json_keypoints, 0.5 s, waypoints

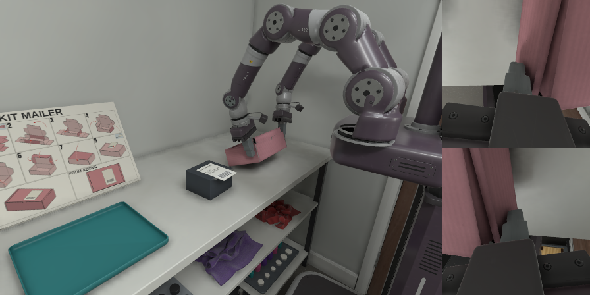R 417 -186 94, -19 29 -94, -10 -96 -27, 0. L 426 80 93, -22 -27 -94, 2 -96 28, 0. Base. Camera -2 849 423, 56 -76 -34, -80 -60 4
{"right": {"points": [440.5, -220.9, 206.0, 418.5, -176.6, 96.2, 416.4, -195.7, 90.8]}, "left": {"points": [452.5, 113.2, 205.0, 425.7, 70.7, 95.6, 425.3, 89.9, 90.0]}, "base": [0.0, 0.0, 0.000]}

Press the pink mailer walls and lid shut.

{"right": {"points": [454.3, -220.4, 213.9, 418.1, -174.9, 108.5, 415.3, -194.0, 103.1]}, "left": {"points": [467.5, 111.8, 213.1, 426.4, 69.0, 108.3, 425.3, 88.2, 102.8]}, "base": [-0.1, 0.0, 0.000]}
